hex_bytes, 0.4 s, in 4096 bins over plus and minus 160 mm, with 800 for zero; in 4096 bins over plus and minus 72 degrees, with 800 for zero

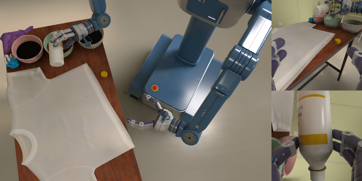R -275 997 661, -79 6 -61, 6 -98 -17, 49, tips 0 -35 145, 12 31 146, -12 31 146. L 83 1022 386, -87 15 47, 48 3 88, 110, tips 0 64 146, 12 -63 146, -12 -63 147. Camera 1886, 6 91 42, 100 -7 0

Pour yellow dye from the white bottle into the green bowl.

7D98697F479C8058B1BA48008008008008008008008008008008008008008008001FB800800800800800800800800800
